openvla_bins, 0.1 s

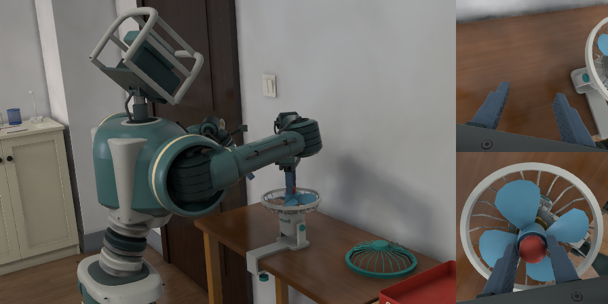R 196 112 1660, 6 97 25, -29 25 -92, 37. L 73 72 1821, 63 74 24, 10 24 -97, 56. Base. Camera 717, -7 -97 -25

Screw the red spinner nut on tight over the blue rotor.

128 128 128 125 85 117 85 128 128 128 128 128 128 129 128 128 128
